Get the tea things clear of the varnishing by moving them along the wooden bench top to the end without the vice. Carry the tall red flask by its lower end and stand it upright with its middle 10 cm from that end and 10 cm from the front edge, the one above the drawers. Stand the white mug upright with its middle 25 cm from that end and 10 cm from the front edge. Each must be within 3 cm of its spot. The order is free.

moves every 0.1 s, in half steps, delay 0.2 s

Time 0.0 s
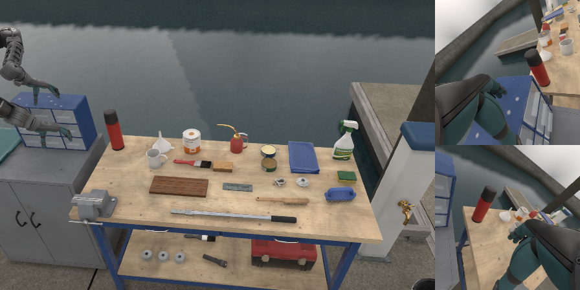C539 R309734546499600500579500561096t515488623i521606624m504606625r487607622e270611485 L269725625500600499421499439096t515512623i521394624m504394625r487393622e212667692

hold
B502498500
B507494500
B513488500
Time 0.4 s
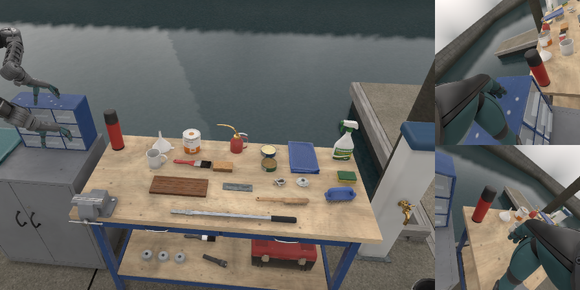C539 R309734546499600500579500561096t515488623i521606624m504606625r487607622e270611485 L269725625500600499421499439096t515512623i521394624m504394625r487393622e212667692

B520481500
B527475501
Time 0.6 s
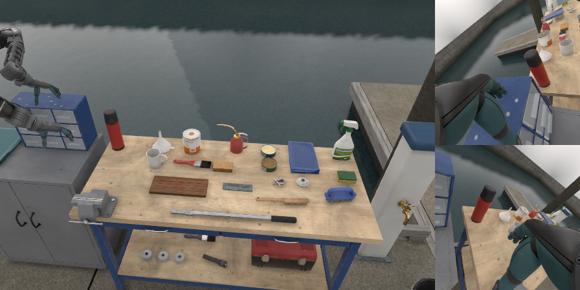C539 R312735546499600500579500561096t515488623i521606624m504606625r487607622e272611485 L271725624500600499421499439096t515512623i521394624m504394625r487393622e214667692

B533470501
B538465501
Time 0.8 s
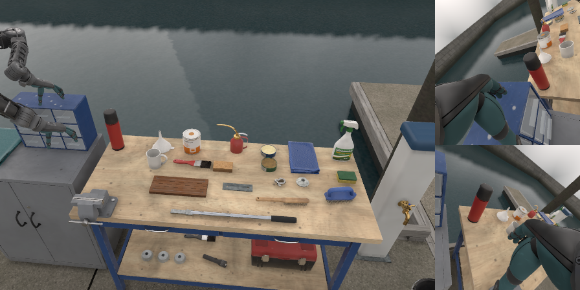C539 R318735545499600500579501561096t515488623i521606624m504606625r487607622e277611485 L278726624500600499421499439096t515512623i521394624m504394625r487393622e219667692

B543461501
B546458501
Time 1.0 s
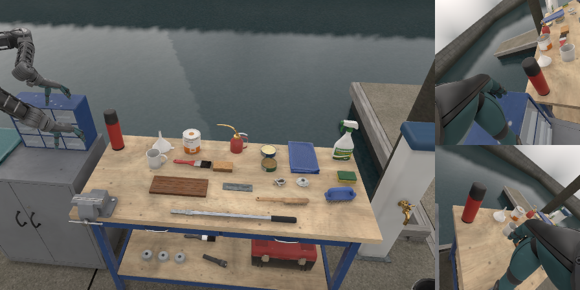C539 R328735544499600500579500561096t515488623i521606624m504606625r487607622e286611484 L288725623500600499421499439096t515512623i521394624m504394625r487393622e228667691

B548455501
B550453501
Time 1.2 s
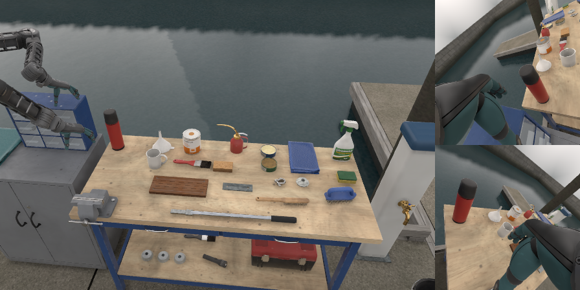C539 R345734543500600500579500561096t515488623i521606624m504606625r487607622e306611482 L304725622500600500421500439096t515512623i521394624m504394625r487393622e247667689

B552452501
B552452501
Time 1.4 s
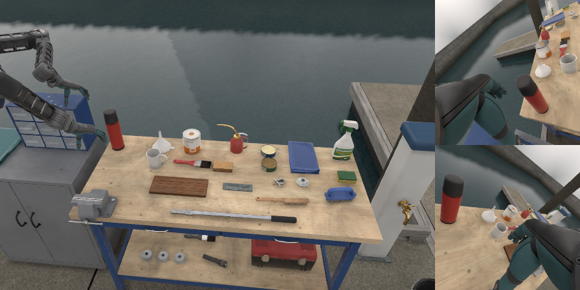C539 R355735542499600500579501561096t515488623i521606624m504606625r487607622e313611482 L315725621500600499421499439096t515512623i521394624m504394625r487393622e254667688

B551453501
B549454501
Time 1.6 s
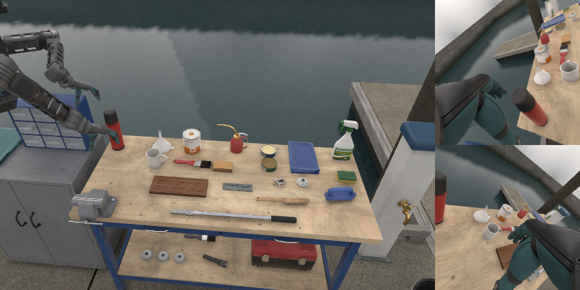C539 R374734541500600500579500561096t515488623i521606624m504606625r487607622e336611480 L334725619500600499421499439096t515512623i521394624m504394625r487393622e276667686

B547456500
B543460500
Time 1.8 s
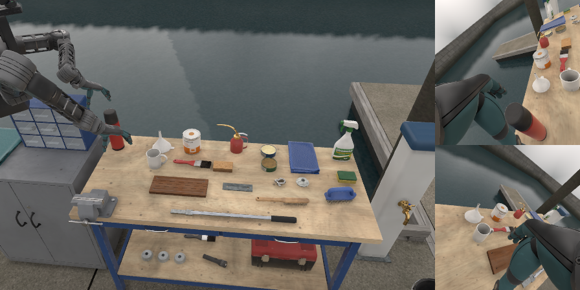C539 R386734540499600500579500562096t515488623i521606624m504606625r487607622e343611479 L345725618500600499421499439096t515512623i521394624m504394625r487393622e283667686

B539464501
B534469501
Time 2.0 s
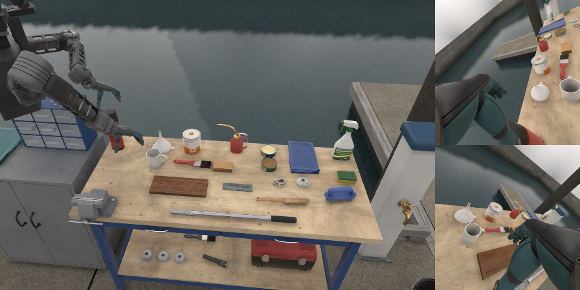C539 R402734538500600500579500562096t515488623i521606624m504606625r487607622e363611477 L361725617500600499421500439096t515512623i521394624m504394625r487393622e303667684

B528474501
B522479500
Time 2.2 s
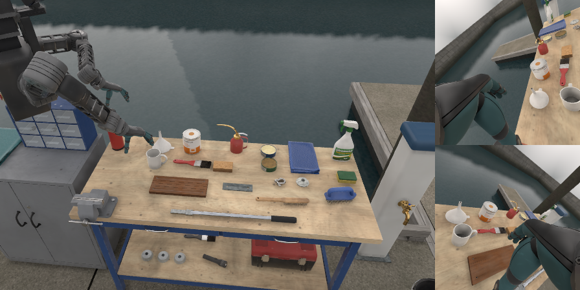C539 R413734538499600500579500562096t515488623i521606624m504606625r487607622e374611477 L372725616500600499421499438096t515512623i521394624m504394625r487393622e313667683

B516485500
B509491500
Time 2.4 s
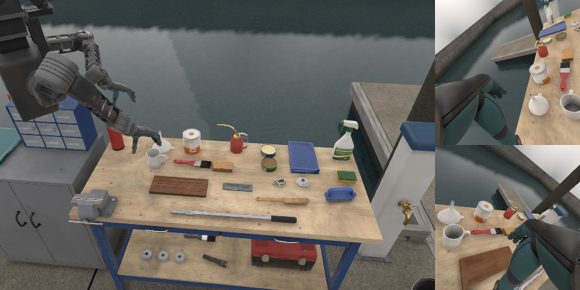C539 R418734537499600500579500562096t515488623i521606624m504606625r487607622e378611476 L377725615500600499421499438096t515512623i521394624m504394625r487393622e317667683

hold
hold
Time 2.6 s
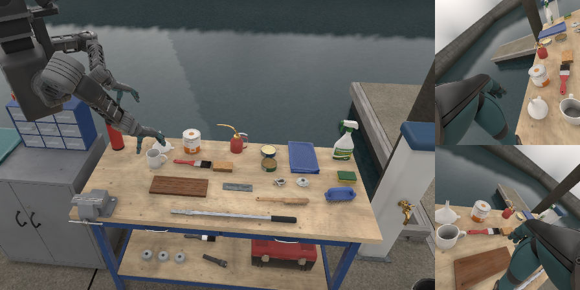C539 R423734537499600500579500562096t515488623i521606624m504606625r487607622e384611476 L382725615500600499421499438096t515512623i521394624m504394625r487393622e323667682

hold
hold
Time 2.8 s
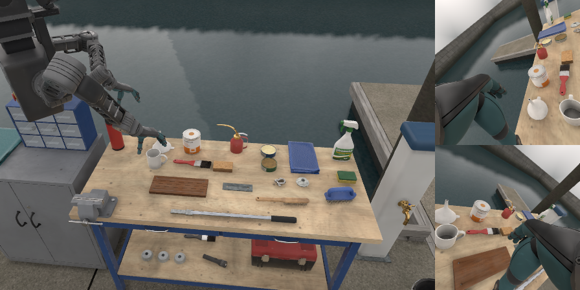C539 R422734536499600500579501562096t515488623i521606624m504606625r487607622e384611476 L381725615500600499421499438096t515512623i521394624m504394625r487393622e324667682

hold
hold
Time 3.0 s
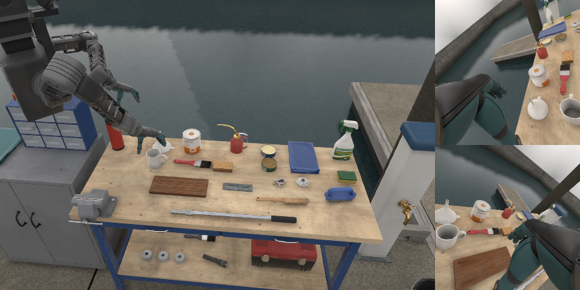C539 R422734537499600500579500562096t515488623i521606624m504606625r487607622e384611476 L381725615500600499421499438096t515512623i521394624m504394625r487393622e323667682

R500502500 L500502500
R500510500e500510500 L500510500e500510500
R500524500e500524500 L500524500e500526500
R500538500e501538499 L500540500e500538500
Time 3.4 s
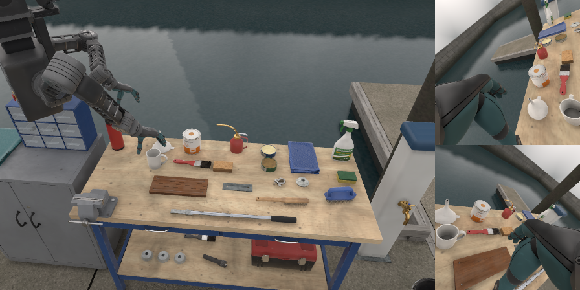C539 R422735537499600500579500562096t515488623i521606624m504606625r487607622e384611475 L381726615500600499421499438096t515512623i521394624m504394625r487393622e323667682

R500550500e506550497 L500550500e500544500
R500552500e506552497 L500552500e500548500
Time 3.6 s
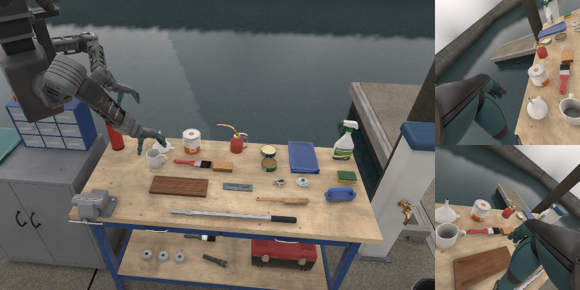C539 R422738537499600500579500562096t515488623i521606624m504606625r487607622e384616475 L381729615500600499421499438096t515512623i521394624m504394625r487393622e323672682

R500546500e501546499 L500546500e500546500
R500540500e499540501 L500540500e500542500
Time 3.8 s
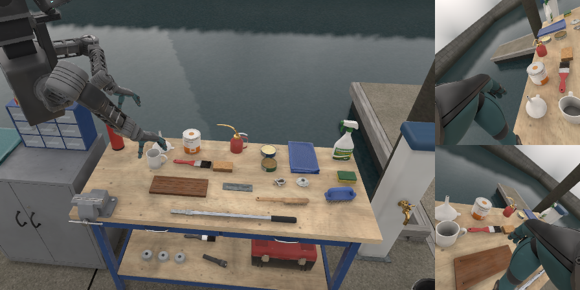C539 R422742537499600500579500562096t515488623i521606624m504606625r487607622e385619475 L381733615500600499421499438096t515512623i521394624m504394625r487393622e323674682

R500542500e500542500 L500542500e500542500
R500542500e500542500 L500542500e500542500
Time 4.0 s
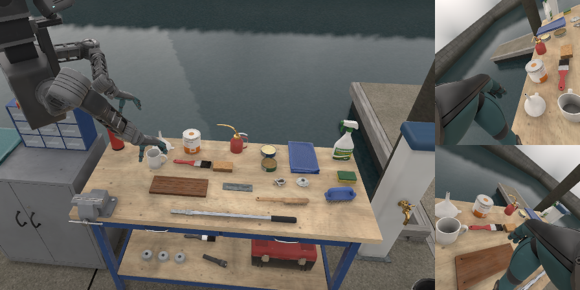C539 R422749537499600500579501562096t515488623i521606624m504606625r487607622e385626475 L381740615500600499421499438096t515512623i521394624m504394625r487393622e323681682

R500540500e499540501 L500540500e500540500
R500540500e499540501 L500540500e500542500
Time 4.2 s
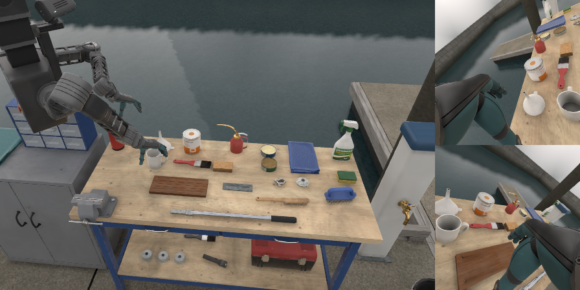C539 R422752537499600500579500562096t515488623i521606624m504606625r487607622e385628475 L381743615500600499421499438096t515512623i521394624m504394625r487393622e323684682

R499542501e500542500 L500540500e500542500
R500540500e499542499 L500540500e500542500
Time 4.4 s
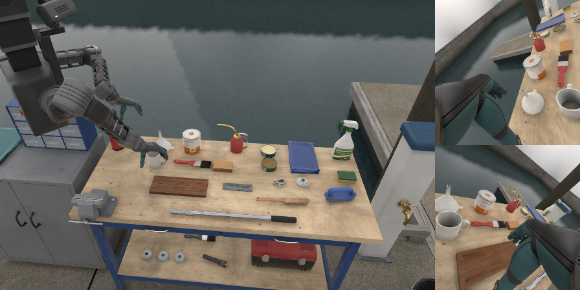C539 R422758537499600500579500562096t515488623i521606624m504606625r487607622e385635475 L381749615500600499421499438096t515512623i521394624m504394625r487393622e323690682

R500534500e494534503 L500534500e500536500
R500520500e491520505 L500522500e500526500
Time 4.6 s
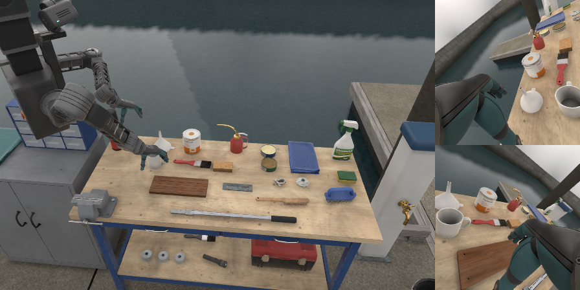C539 R422761537499600500579500562096t515488623i521606624m504606625r487607622e385637475 L381752615500600499421499438096t515512623i521394624m504394625r487393622e323693682

hold
hold
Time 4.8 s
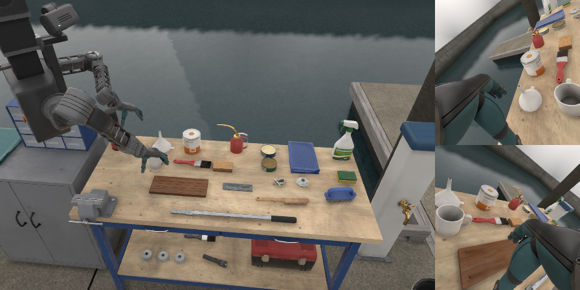C539 R422765537499600500579500562096t515488623i521606624m504606625r487607622e384641475 L381756615500600499421499438096t515512623i521394624m504394625r487393622e323697682

L500500500
hold
